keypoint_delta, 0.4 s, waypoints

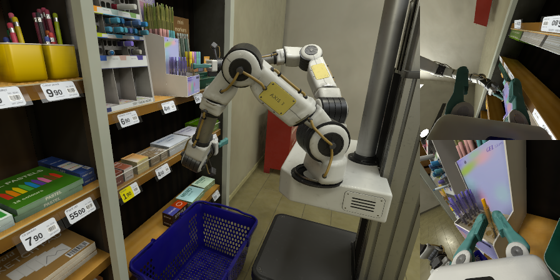R -64 46 1127, -93 1 -36, -36 0 93, 8. L 15 300 894, 32 -1 95, -95 -1 32, 72. Camera 942, 0 32 95, 100 0 0

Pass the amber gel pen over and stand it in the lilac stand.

R500500500510500474489500526 L500500500500500500500500500
